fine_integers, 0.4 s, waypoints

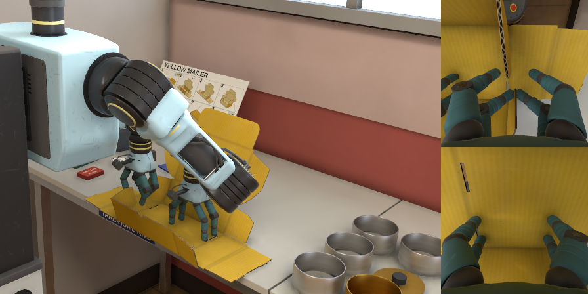R 416 -62 795, 0 0 -100, 0 100 0, 103, tips 19 -60 131, 19 59 131, -19 59 131, -19 -59 131. L 398 123 825, 0 0 -100, 4 100 0, 43, tips 19 30 131, 19 -30 131, -19 -7 126, -19 9 127. Base. Camera -592 -978 1520, 72 60 -35, 65 -76 6
41648,-6190,79469,71,31409,21,10308,1870,-6006,13060,1857,5922,13056,-1857,5879,13057,-1857,-5897,13090,39787,12294,82455,586,31397,-22,4340,1861,2981,13086,1857,-2979,13087,-1857,-671,12581,-1857,868,12713,0,0,0

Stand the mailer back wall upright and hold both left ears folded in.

41570,-6345,78363,-7,31417,-4,9977,1871,-5790,13146,1857,5720,13189,-1857,5784,13202,-1857,-5760,13197,39213,11812,81742,588,31433,-45,4341,1861,3044,13084,1857,-3011,13064,-1857,-22,12271,-1857,185,12404,-1,0,0
